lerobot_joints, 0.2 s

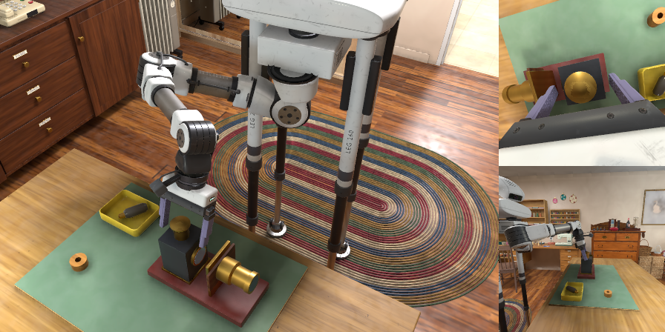R joints 73 103 -74 121 -87 87 58, 695 -78 150, 32 -5 -94, -13 -99 1, 97. Torso joints 558. Base. Camera 1250 322 946, -68 -30 -67, -40 92 0
{"j1.pos": 73.1, "j2.pos": 103.1, "j3.pos": -74.0, "j4.pos": 121.3, "j5.pos": -86.9, "j6.pos": 86.8, "j7.pos": 58.2, "grip.pos": 88, "t1.pos": 557.9, "forward.pos": 0.0, "left.pos": 0.0, "turn_left.pos": 0.0}

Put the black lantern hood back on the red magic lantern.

{"j1.pos": 74.3, "j2.pos": 105.5, "j3.pos": -69.3, "j4.pos": 121.0, "j5.pos": -82.5, "j6.pos": 89.3, "j7.pos": 57.7, "grip.pos": 96, "t1.pos": 557.9, "forward.pos": 0.0, "left.pos": 0.0, "turn_left.pos": 0.0}
